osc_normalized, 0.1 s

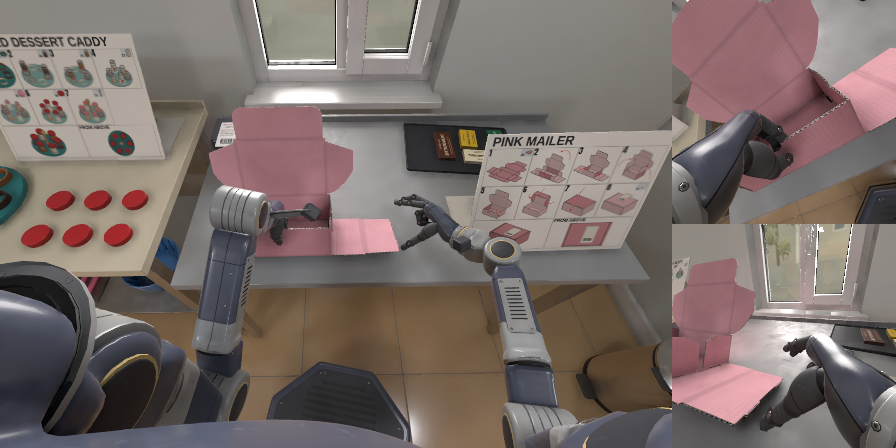R 529 -84 817, 6 74 -66, 91 23 34, 96, tips 15 -12 123, 24 105 124, 6 106 125, -10 41 66, -21 39 59. L 402 199 870, -14 -4 -99, -96 -23 14, 0, tips 15 -41 123, 25 -52 125, 6 -53 125, -11 -43 56, -22 -42 51. Base. Head 10 57. Camera 102 13 1429, 54 10 -83, 18 -98 0

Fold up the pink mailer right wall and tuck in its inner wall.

[-0.026, 0.043, -0.011, 0.000, 0.001, -0.014, -1.00, 0.000, 0.000, 0.000, 0.000, 0.000, 0.000, 0.000, 0.000, 0.000, 0.000, 0.000, 0.000, 0.000, 0.000, 0.000, 0.000, 0.000, 0.000, 0.000, 0.000, 0.000, 1.00, 0.000, 0.000, 0.000, 0.000, 0.000, 0.000, 0.000, 0.000, 0.000, 0.000, 0.000, 0.000, 0.000, 0.000, 0.000, 0.000, 0.000, 0.000, 0.000, 0.000]
